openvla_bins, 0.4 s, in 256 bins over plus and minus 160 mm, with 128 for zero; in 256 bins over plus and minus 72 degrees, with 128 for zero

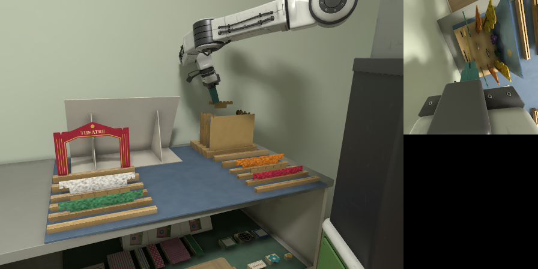R 65 -161 1345, 30 90 33, 26 26 -93, 1. Base. Camera 427, 3 -96 -26

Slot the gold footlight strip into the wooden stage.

116 201 163 128 116 125 0 128 128 128
